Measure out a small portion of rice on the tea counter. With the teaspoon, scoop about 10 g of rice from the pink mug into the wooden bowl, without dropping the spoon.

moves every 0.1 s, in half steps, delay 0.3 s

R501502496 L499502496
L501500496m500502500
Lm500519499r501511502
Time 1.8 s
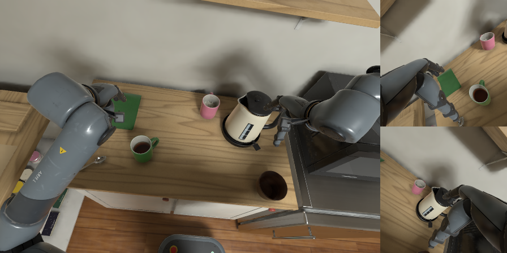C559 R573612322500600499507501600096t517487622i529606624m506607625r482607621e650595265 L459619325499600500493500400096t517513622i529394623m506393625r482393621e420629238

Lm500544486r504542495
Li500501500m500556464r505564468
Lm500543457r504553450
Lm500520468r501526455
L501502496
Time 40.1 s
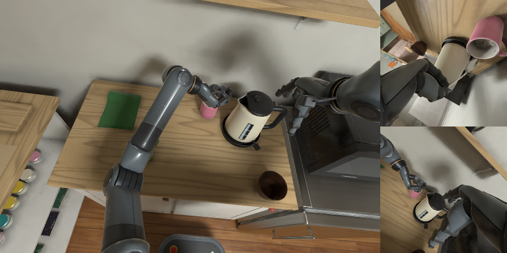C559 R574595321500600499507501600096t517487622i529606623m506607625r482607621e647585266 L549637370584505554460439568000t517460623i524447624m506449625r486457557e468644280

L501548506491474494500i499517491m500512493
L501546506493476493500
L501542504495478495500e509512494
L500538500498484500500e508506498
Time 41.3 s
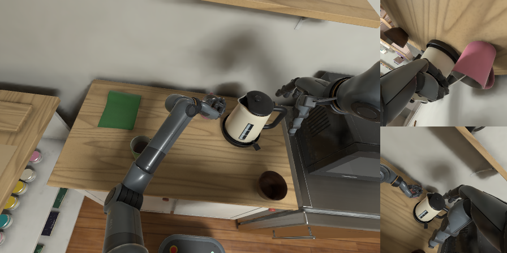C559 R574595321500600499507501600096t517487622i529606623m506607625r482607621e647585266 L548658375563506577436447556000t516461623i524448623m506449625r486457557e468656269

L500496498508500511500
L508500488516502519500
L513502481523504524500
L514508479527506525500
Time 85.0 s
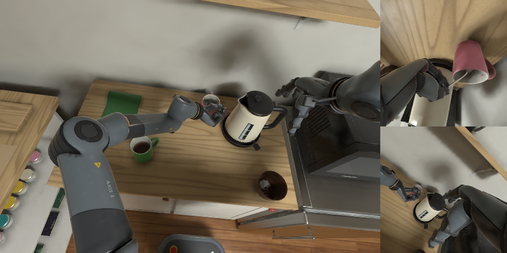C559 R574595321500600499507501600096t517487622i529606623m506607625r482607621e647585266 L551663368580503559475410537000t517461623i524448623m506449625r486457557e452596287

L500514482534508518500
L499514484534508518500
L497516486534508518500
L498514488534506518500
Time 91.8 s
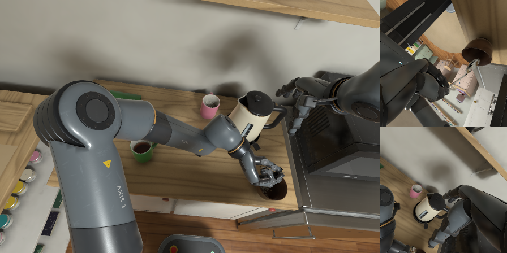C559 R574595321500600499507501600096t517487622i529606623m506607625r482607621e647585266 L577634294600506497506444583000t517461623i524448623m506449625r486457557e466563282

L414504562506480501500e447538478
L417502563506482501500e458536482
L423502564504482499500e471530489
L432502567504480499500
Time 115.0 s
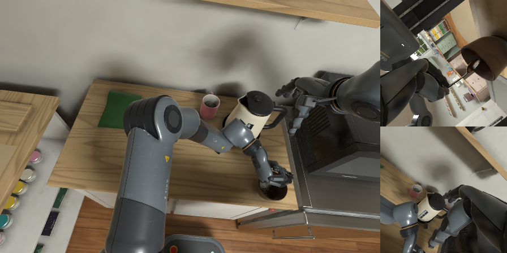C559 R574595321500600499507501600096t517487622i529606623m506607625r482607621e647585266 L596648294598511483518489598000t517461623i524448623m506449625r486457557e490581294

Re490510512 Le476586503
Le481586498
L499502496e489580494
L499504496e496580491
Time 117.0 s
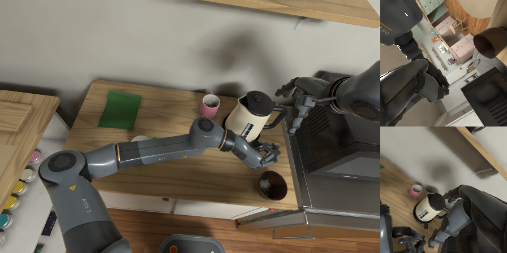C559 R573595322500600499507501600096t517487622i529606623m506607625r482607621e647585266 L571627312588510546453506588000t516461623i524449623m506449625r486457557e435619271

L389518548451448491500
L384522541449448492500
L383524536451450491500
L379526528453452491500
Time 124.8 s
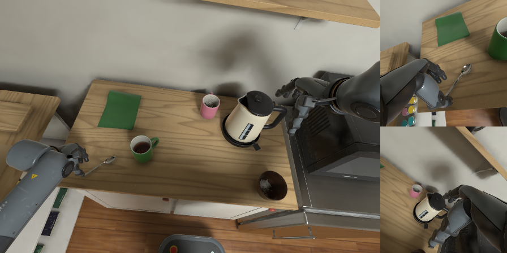C559 R573595321500600499507501600096t517487622i529606623m506607625r482607621e647585266 L424671305523594473525468409047t517485623i526422625m506421624r487460566e415608201

L514442497500500498500t500507500i501493500m500493500e492478534
R502500498 L509460496t500511500i501490500m500489500
L505482495i501490500
hold
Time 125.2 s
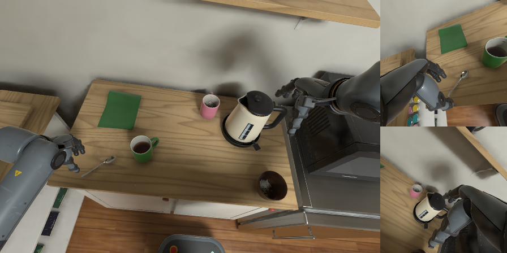C559 R573595321500600499507501600096t517487622i529606623m506607625r482607621e647586266 L426657305523594474525468409056t517489624i527417625m506417624r487460566e415610200

hold
Li500499500
hold
hold
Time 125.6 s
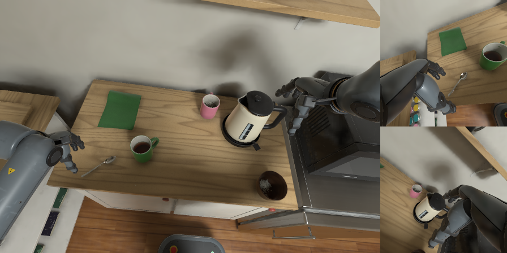C559 R573595321500600499507501600096t517487622i529606623m506607625r482607621e647586266 L427653304523594473525468409077t516500624i528407625m506406624r487460566e415609200

hold
hold
hold
hold
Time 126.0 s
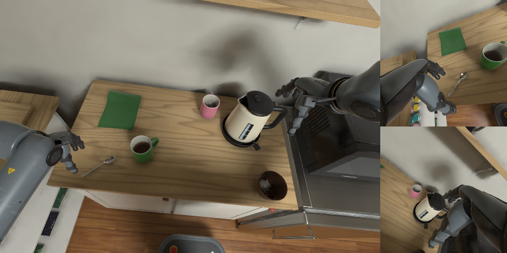C559 R574595321500600499507501600096t517487622i529606623m506607625r482607621e647586266 L427653304523593473525468409078t516500623i528406625m506406624r487460566e415609201

hold
hold
hold
hold
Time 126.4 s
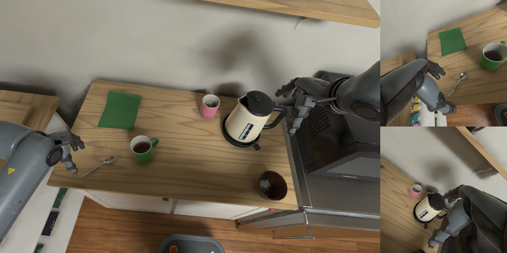C559 R573595321500600499507501600096t517487622i529606623m506607625r482607621e647586266 L427653304523593473525468409078t516500623i528406625m506406624r487460566e415609201

done
